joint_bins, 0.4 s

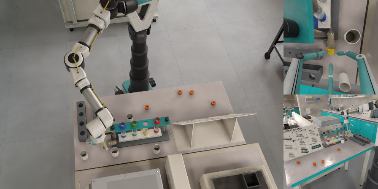R joints 72 55 -88 65 90 -83 56, 563 -524 64, -17 5 -98, 69 -71 -15, 48, tips 0 -31 200, 26 15 199, -26 15 200. Torso joints 491. Base. Camera 1296 -630 1624, -50 25 -83, 44 90 1

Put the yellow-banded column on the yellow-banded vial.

121 125 128 123 128 134 127 70 128 128 128 128 128 128 128 128 128 128 128 128 128
